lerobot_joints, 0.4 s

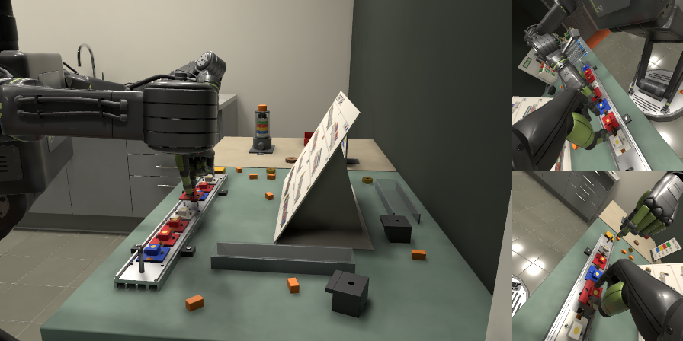R joints 89 28 -97 120 68 -51 30, 363 41 62, 1 -1 -100, 35 94 -1, 7, tips 15 32 124, 15 62 125, 7 45 63, -10 43 56, -22 42 51. L joints 68 52 -52 102 114 -95 -59, 398 193 135, 0 0 -100, 36 93 0, 16, tips 15 -25 124, 15 -69 125, 6 -43 74, -10 -40 66, -22 -39 59. Torso joints 376. Base. Camera 306 -889 368, 22 94 -28, 97 -22 0
{"right_j1.pos": 89.5, "right_j2.pos": 28.4, "right_j3.pos": -96.6, "right_j4.pos": 120.4, "right_j5.pos": 68.3, "right_j6.pos": -51.4, "right_j7.pos": 29.6, "right_grip.pos": 7, "right_thumb_x.pos": 15.4, "right_thumb_y.pos": 31.6, "right_thumb_z.pos": 124.0, "right_index_x.pos": 15.4, "right_index_y.pos": 61.9, "right_index_z.pos": 124.9, "right_middle_x.pos": 6.9, "right_middle_y.pos": 45.3, "right_middle_z.pos": 62.6, "right_ring_x.pos": -9.8, "right_ring_y.pos": 43.0, "right_ring_z.pos": 55.7, "right_little_x.pos": -22.1, "right_little_y.pos": 42.2, "right_little_z.pos": 50.7, "left_j1.pos": 67.7, "left_j2.pos": 51.9, "left_j3.pos": -52.3, "left_j4.pos": 102.2, "left_j5.pos": 113.8, "left_j6.pos": -94.7, "left_j7.pos": -59.3, "left_grip.pos": 17, "left_thumb_x.pos": 15.0, "left_thumb_y.pos": -24.8, "left_thumb_z.pos": 123.9, "left_index_x.pos": 15.0, "left_index_y.pos": -68.7, "left_index_z.pos": 125.2, "left_middle_x.pos": 6.5, "left_middle_y.pos": -43.0, "left_middle_z.pos": 74.0, "left_ring_x.pos": -9.9, "left_ring_y.pos": -39.9, "left_ring_z.pos": 66.1, "left_little_x.pos": -21.5, "left_little_y.pos": -39.1, "left_little_z.pos": 59.4, "t1.pos": 375.9, "forward.pos": 0.0, "left.pos": 0.0, "turn_left.pos": 0.0}

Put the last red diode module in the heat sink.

{"right_j1.pos": 88.3, "right_j2.pos": 29.2, "right_j3.pos": -97.3, "right_j4.pos": 121.0, "right_j5.pos": 66.5, "right_j6.pos": -50.6, "right_j7.pos": 29.3, "right_grip.pos": 0, "right_thumb_x.pos": 19.7, "right_thumb_y.pos": 63.6, "right_thumb_z.pos": 109.9, "right_index_x.pos": 21.5, "right_index_y.pos": 31.3, "right_index_z.pos": 110.2, "right_middle_x.pos": 6.8, "right_middle_y.pos": 44.5, "right_middle_z.pos": 63.2, "right_ring_x.pos": -9.9, "right_ring_y.pos": 43.2, "right_ring_z.pos": 55.6, "right_little_x.pos": -21.4, "right_little_y.pos": 41.3, "right_little_z.pos": 51.4, "left_j1.pos": 67.7, "left_j2.pos": 51.9, "left_j3.pos": -52.3, "left_j4.pos": 102.2, "left_j5.pos": 113.8, "left_j6.pos": -94.7, "left_j7.pos": -59.3, "left_grip.pos": 16, "left_thumb_x.pos": 14.8, "left_thumb_y.pos": -24.9, "left_thumb_z.pos": 123.9, "left_index_x.pos": 14.5, "left_index_y.pos": -68.8, "left_index_z.pos": 125.1, "left_middle_x.pos": 6.4, "left_middle_y.pos": -43.0, "left_middle_z.pos": 73.5, "left_ring_x.pos": -9.9, "left_ring_y.pos": -39.9, "left_ring_z.pos": 66.1, "left_little_x.pos": -21.3, "left_little_y.pos": -39.2, "left_little_z.pos": 59.4, "t1.pos": 375.9, "forward.pos": 0.1, "left.pos": 0.1, "turn_left.pos": 0.0}
